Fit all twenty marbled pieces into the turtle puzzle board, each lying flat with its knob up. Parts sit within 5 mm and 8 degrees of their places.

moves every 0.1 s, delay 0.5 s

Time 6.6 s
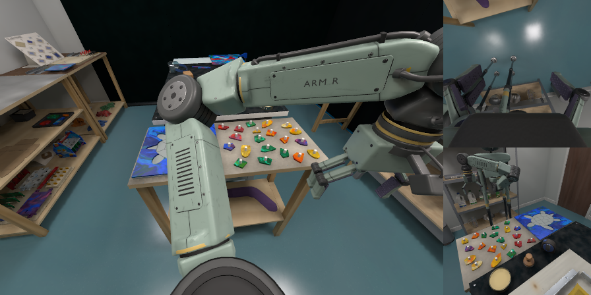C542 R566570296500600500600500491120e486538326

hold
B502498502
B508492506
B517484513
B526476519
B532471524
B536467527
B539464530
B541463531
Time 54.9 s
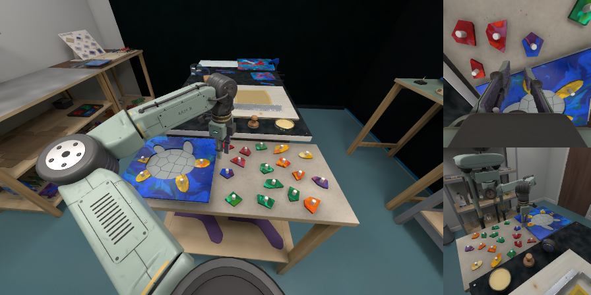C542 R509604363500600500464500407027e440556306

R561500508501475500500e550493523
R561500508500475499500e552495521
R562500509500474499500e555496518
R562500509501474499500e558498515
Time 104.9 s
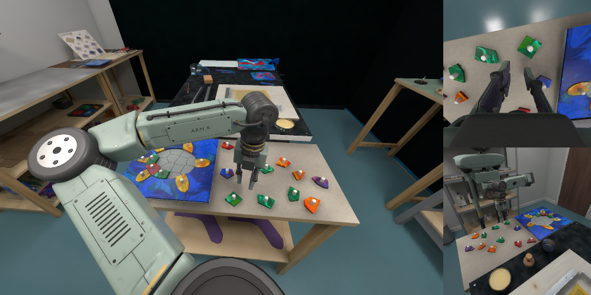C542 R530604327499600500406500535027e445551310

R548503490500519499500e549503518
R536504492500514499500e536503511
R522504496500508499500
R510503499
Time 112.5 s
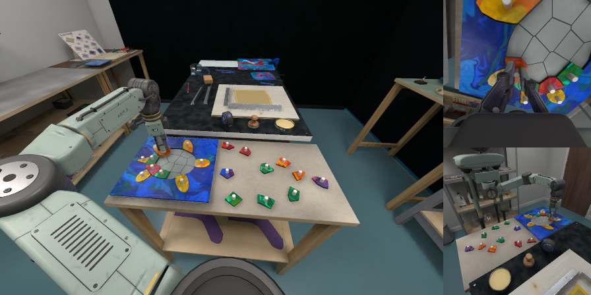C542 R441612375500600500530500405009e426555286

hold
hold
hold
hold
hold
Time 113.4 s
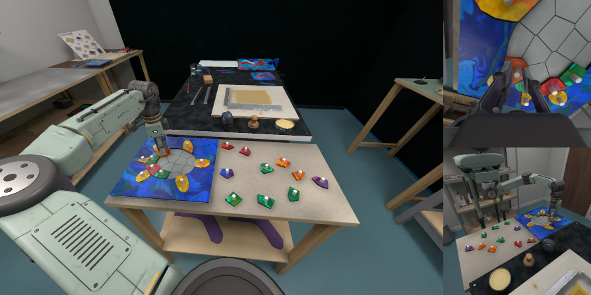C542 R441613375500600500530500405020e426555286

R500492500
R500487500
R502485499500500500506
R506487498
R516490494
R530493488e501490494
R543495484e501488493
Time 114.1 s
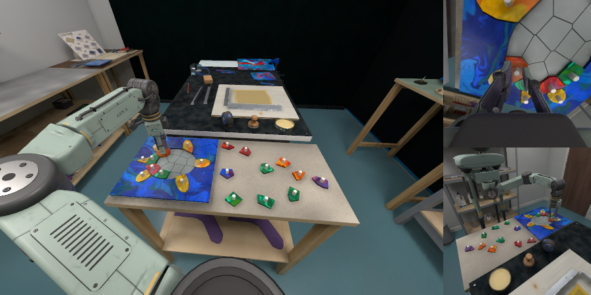C542 R441609375500600500530500405020e427554286

R553497480e502489495
R556499479e501496499
R559500478e500507506
R559500478500500499500e502507510
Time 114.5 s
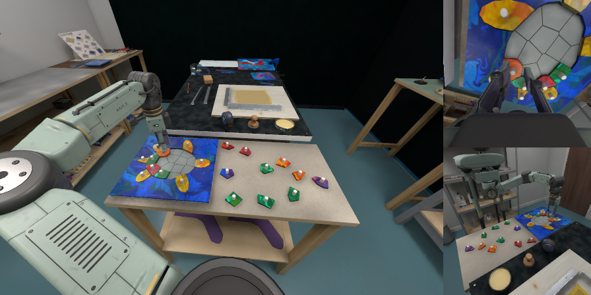C542 R448605372500600500530500405027e427550285

R560501478e507499512
R559501478e511492514
R555501479e512495518
R548502482e510508522
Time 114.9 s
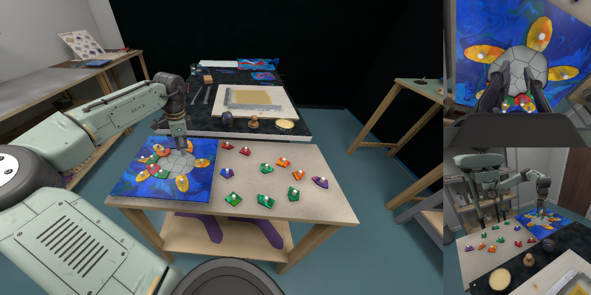C542 R475604362499600500530501405027e428549285

R538504486e508513521
R525505491e507507514
R514503495
R506502498
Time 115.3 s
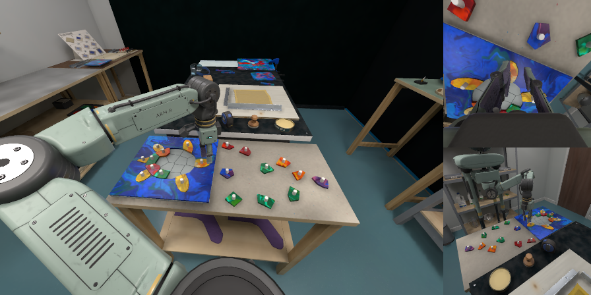C542 R499605353499600501530501405027e432547291

R502501500
hold
hold
hold
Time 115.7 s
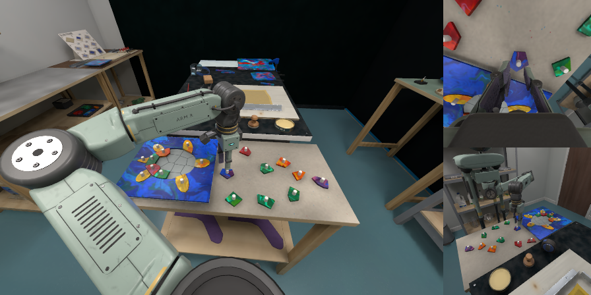C542 R508606349500600501530501405027e435549297

hold
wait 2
R500504500
R500509500
R500515500
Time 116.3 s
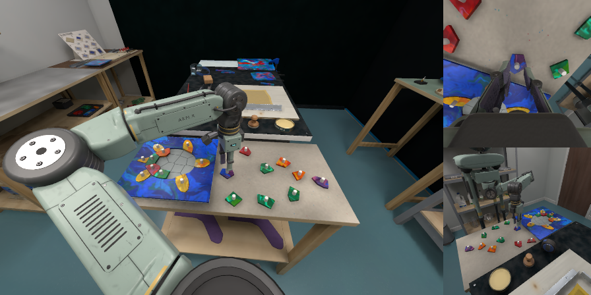C542 R509606349500600500530500405027e435550297

R500519500
R500517500
R500512500500500500481
hold
R500502500
hold
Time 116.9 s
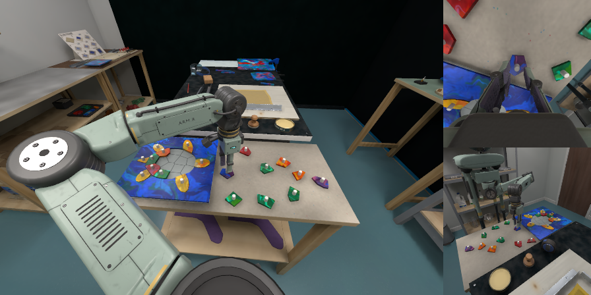C542 R509612349500600500530500405027e434553298

hold
hold
R500500500500500500497
hold
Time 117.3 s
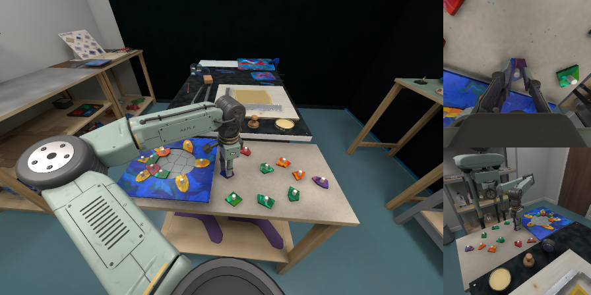C542 R509615349500600500530500405015e434555298

hold
hold
hold
R500497500
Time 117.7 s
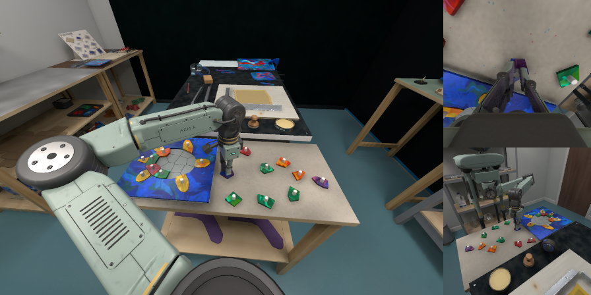C542 R509615349500600500530500405010e434555298

R499493500e501493498
R496483501500498500500e500489495
R491475502500494500500e499487492
R478477504500485500500e494488484
R464482508500476500500e490489477
R451490510500470500500e487493473
R445495511500465500500e487495472
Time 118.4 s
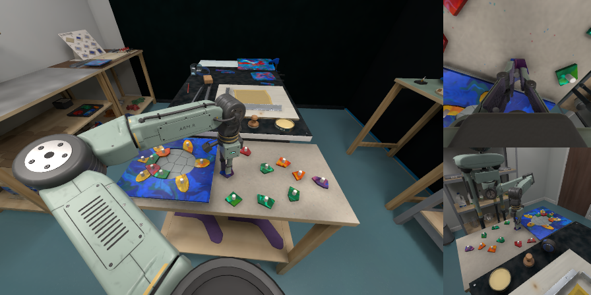C542 R508612350500600500531500405010e434552297

R444499512500464500500e489496475
R444500512500464500500e492496478
R444500512500464501500e493499482
R443501512500463501500e491511488
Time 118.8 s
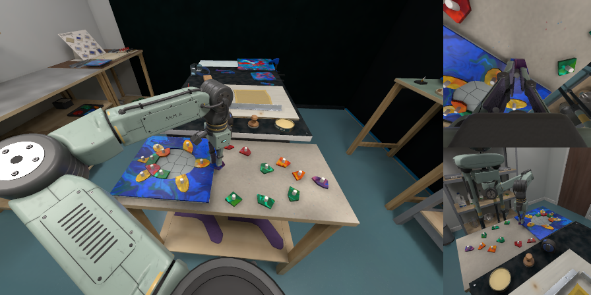C542 R494604353500600500559500420010e430548288

R446501511500465500500e492513492
R448502511500467500500e495506493
R458501509500473501500
R469502507500480501500
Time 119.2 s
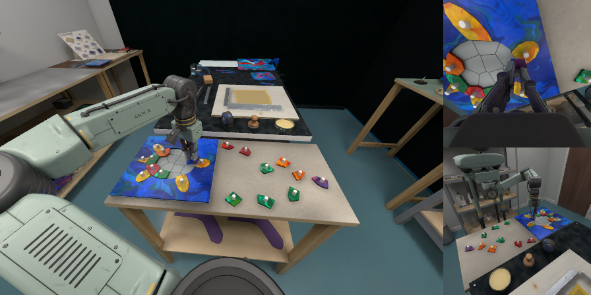C542 R469603358500600500593500462010e426547278

R482502504500488501500
R491502502500494501500
hold
hold
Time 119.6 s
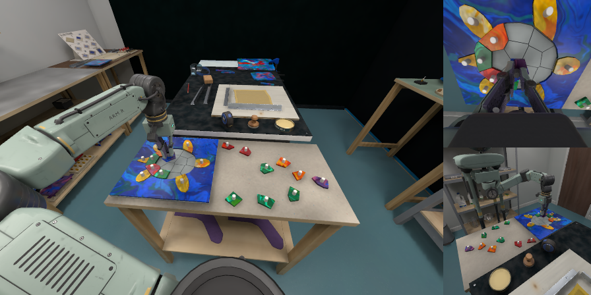C542 R448604362501600500600499509010e423550276

hold
hold
R500500500
hold
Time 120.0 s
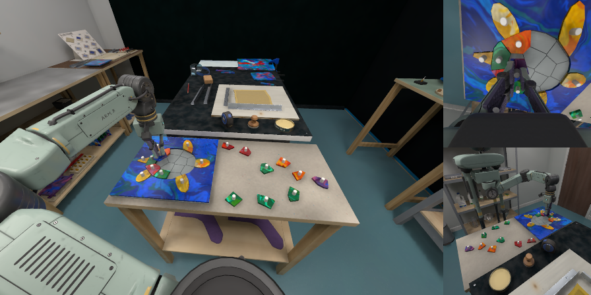C542 R443605363500600500598500521010e423551276

hold
R500504500500501500500
R500509501500502500500
R500512501
R500513500e499503499
R500512500
R499509500
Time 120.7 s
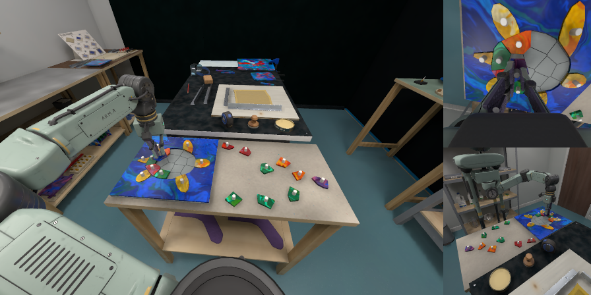C542 R443605363500600500598500521010e423551276

R499506500
R498505500
hold
hold
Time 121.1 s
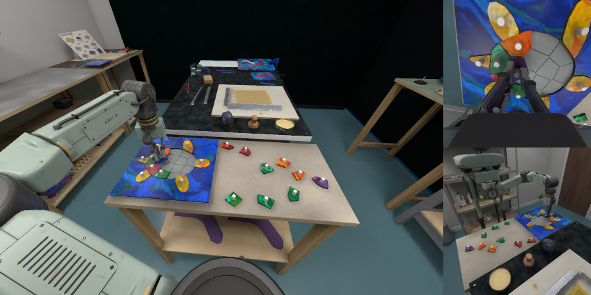C542 R443610364500600500598500519010e422553276

hold
R500501500500500500510
hold
hold
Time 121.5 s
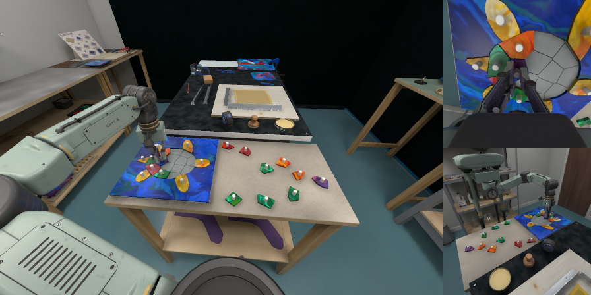C542 R442612364500600500598500519010e422554276

hold
hold
hold
hold
hold
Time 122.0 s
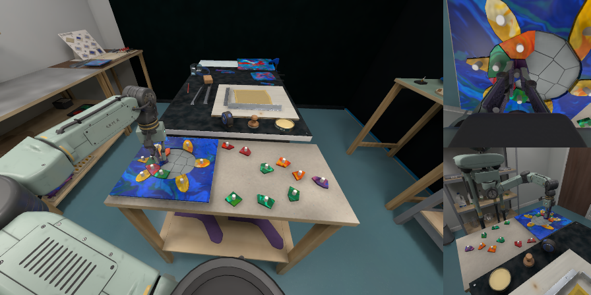C542 R442613364500600500598500519017e422554276

R500498500
R500496500
R500492500
R500487500
R502485499500501500507
R506487499500502500500
R518490498500505500500e503492501
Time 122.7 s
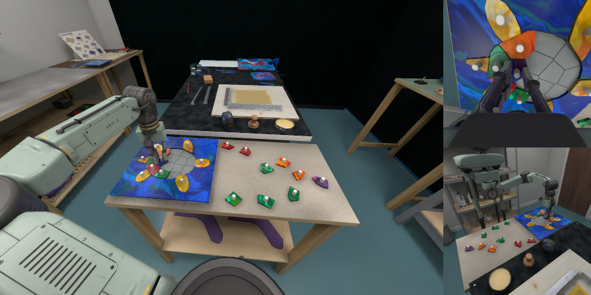C542 R442612364500600500598500519020e422554276

R536492496500510500500e504492504
R551495494500514500500e505494509
R561498493500517500500e507496514
R565499493500518499500e509496518
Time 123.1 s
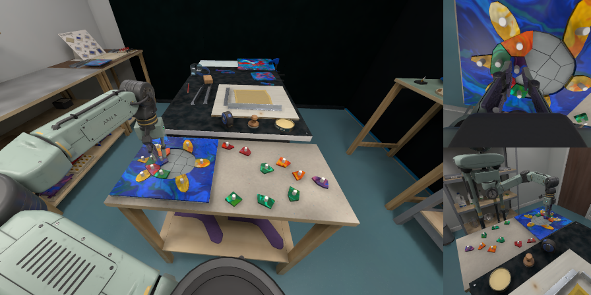C542 R443607363500600500598500518023e423552275

R568500492500519499500e512496523
R567500492500518500500e515497528
R566500492499518500500e518497531
R566500492499518499500e521497533
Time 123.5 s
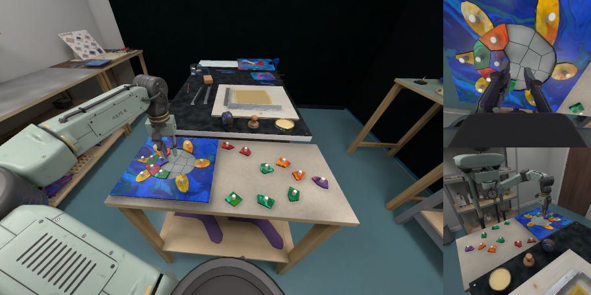C542 R463604361499600501600501499027e425549279

R566500492500519499500e524498534
R568500492500519499500e529499537
R567500493500518499500e532507540
R566500493500518499500e535515542
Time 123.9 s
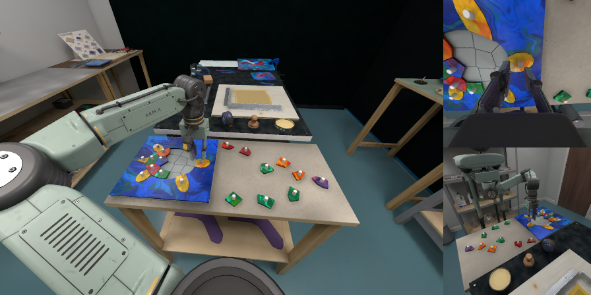C542 R488604358499600501597501475027e432547291

R566500492500518499500
R566500492500518500500
R567500492500519500500e551500532
R566501492500519499500e553500528
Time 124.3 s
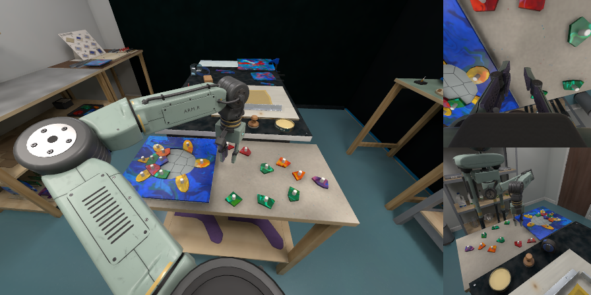C542 R517604354500600500586500449027e444547307

R563502493500518499500e553500523
R554503494501515499500
R544504495501512499500
R529504497500508499500
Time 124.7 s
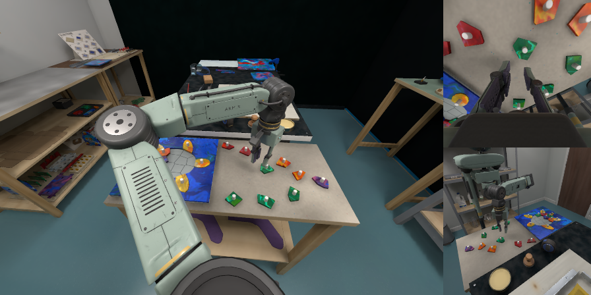C542 R549604350499600500566500425027e464550323

R515503499500504500500
R506502500
R501501500
R500501500500500499500
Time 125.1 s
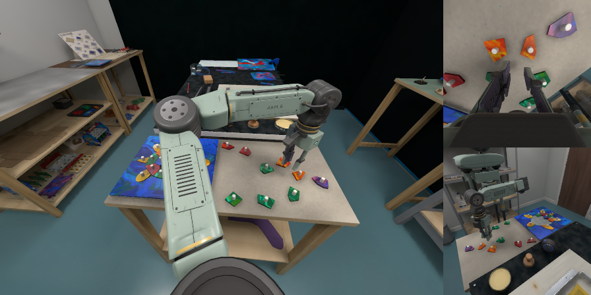C542 R571605348500600500549500413027e485551331

hold
hold
hold
hold
